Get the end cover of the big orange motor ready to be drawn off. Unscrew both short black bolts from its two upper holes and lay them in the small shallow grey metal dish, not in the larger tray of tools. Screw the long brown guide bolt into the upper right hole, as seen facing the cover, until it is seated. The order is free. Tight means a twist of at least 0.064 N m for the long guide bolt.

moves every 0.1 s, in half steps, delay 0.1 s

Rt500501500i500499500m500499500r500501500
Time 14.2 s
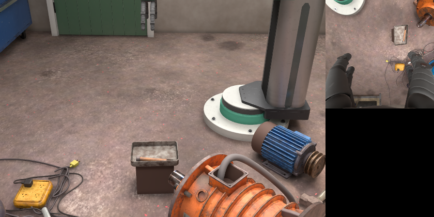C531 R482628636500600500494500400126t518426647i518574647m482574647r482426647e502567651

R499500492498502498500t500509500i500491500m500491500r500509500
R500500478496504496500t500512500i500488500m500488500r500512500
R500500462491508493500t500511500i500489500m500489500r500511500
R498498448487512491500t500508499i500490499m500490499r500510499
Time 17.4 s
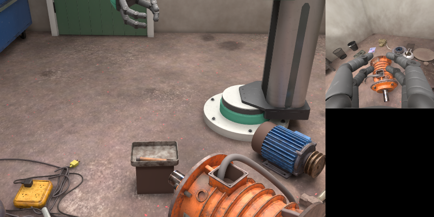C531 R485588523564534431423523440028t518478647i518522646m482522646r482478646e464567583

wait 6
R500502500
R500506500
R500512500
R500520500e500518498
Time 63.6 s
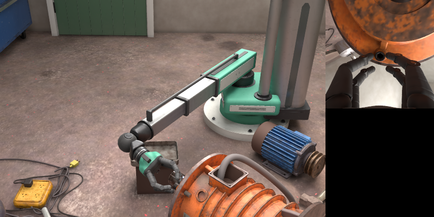C531 R503724498567519428566441547026t518479646i518521646m482523646r482481646e477713561

R497512492566520438500r500498501
R499510492551514454500t500503501i500496501m500495500r500504501
R500506496524506477500t500505500i500501500m500494500r500505500
Rt500505500m500494500
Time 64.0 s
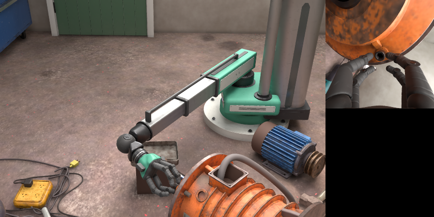C531 R502727496567523429536407504026t518479647i518521646m482523647r482480647e476713560

R502502498500502500500t500506500m500494500r500506500
Rt500500499i500502501m500494500r500505500
R502500498m500494500r500505500
Rt500502500m500497500r500501500
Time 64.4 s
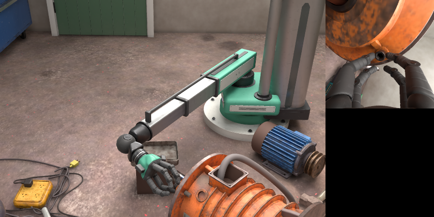C531 R502727496566523429534406501022t518483647i518521646m482516647r482486647e476713560

Rt500512496i500489497m500488494r500513494
Rt500522492i500477491m500476487r500524487
Rt500527486i500467483m500469480r500531480
R502498500483496514500t500526487i500468484m500475484r500525484
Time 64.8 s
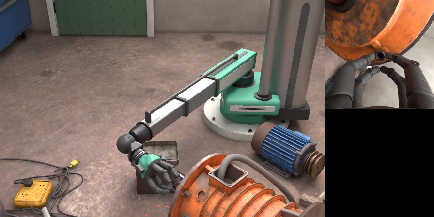C531 R502727496566523429534406501019t518484647i518519645m482507644r482495644e476713560

R504492500458486539500t500526487m500475485r500525484
R506490503440482555500
R509488505434482562500
R511490507435482564500
